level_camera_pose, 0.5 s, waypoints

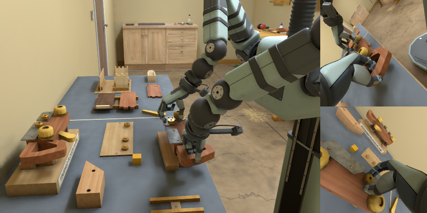R 41 391 863, 0 100 1, -100 0 1, 35, tips 12 15 105, 20 63 105, 6 63 105, -8 34 55. L 100 420 671, 0 100 -1, 15 -1 -99, 18, tips 13 -24 104, 20 -56 105, 6 -53 105, -8 -36 47. Base. Camera 1357, 0 37 93, 100 0 0
R510598466500600501400500501035t500500500i500500500m500500500r500500500 L525605418500600499515499401018t500500500i500500500m500500500r500500500 B500500500

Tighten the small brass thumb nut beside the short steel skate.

R510598465500600500441500419035t500499500m500499500 L525605418501600500514500401004t500477492i500511497m499509496
